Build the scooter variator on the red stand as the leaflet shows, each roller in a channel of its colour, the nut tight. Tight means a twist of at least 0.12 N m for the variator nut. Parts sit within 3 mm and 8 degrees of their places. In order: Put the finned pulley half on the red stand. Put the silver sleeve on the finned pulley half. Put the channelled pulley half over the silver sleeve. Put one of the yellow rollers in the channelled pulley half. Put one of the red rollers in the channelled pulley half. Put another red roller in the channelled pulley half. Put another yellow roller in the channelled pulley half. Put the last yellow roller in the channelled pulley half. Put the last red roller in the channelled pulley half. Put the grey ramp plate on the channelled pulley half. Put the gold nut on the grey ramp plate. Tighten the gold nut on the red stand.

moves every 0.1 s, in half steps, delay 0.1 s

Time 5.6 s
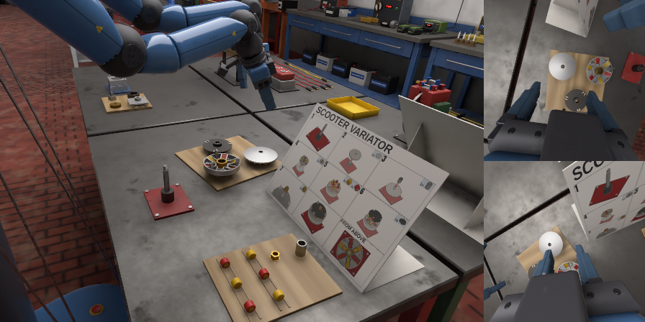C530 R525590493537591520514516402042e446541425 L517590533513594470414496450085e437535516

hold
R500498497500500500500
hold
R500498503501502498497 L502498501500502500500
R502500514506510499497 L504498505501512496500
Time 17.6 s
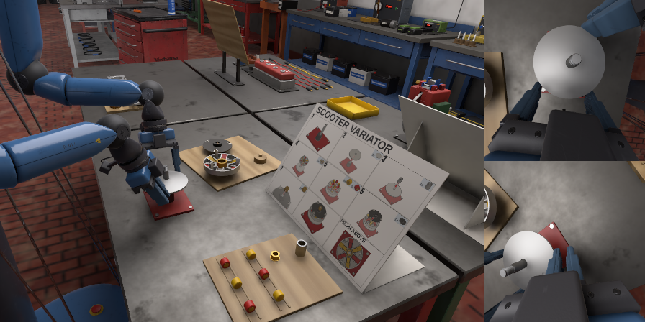C530 R457641440538590519505519402012e389573366 L450642470514594469409499458080e363574485

R500514510 L503516492
hold
R499498512
hold
L502498491
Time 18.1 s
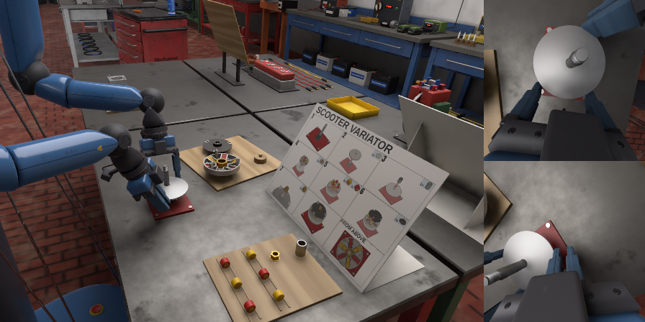C530 R457645441538590519505519402012e389573366 L450645470514594469409500459080e363574485

R501496508 L502498494497500498512
R500496503 L502498501
R502496494 L500498513
R501496486 L501494521
R500494480 L499484527
R501480476 L499460534
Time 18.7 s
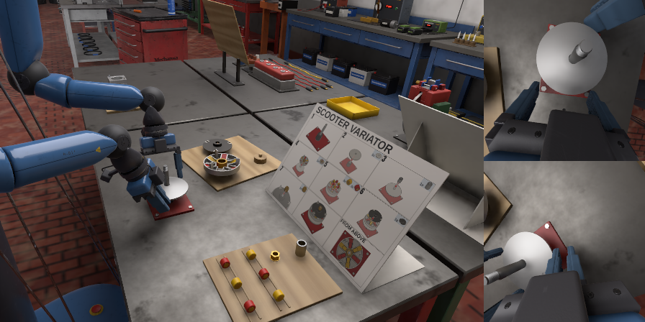C530 R457644438538590521505520402014e387572364 L450644473515593467409500459092e363574484

R503462472 L500438540500496500500
R509446464 L509432544500484500500
R522440461497500500506 L519440547500474503495
R548454463494498501500 L526452545500468503500
R573472470494496501512 L530466540500464500492
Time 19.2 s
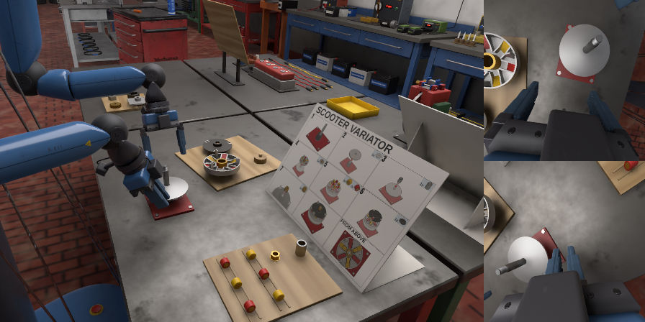C530 R461632429538590520506520402014e381571365 L453628485519593470416500446092e365574483

R587484475494496501500 L531472539500464500500
R587490478493496500505 L532472537500464500497
R585492477493496500500 L529472535502464501500
R585492477493496500506 L528472536502464501497
R587490475493496500500 L528472536500464500500
